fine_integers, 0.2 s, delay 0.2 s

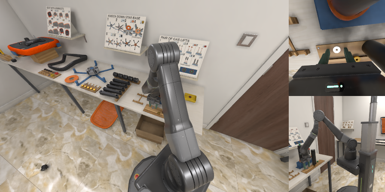R 331 427 27, 0 0 -100, 38 -93 0, 46. Base. Camera -115 62 744, 47 51 -72, 73 -68 0
33136,42687,2716,30826,6054,4,4639,0,0,0

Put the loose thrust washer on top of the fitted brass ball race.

33148,42775,1743,30821,6050,4,1939,0,4,0
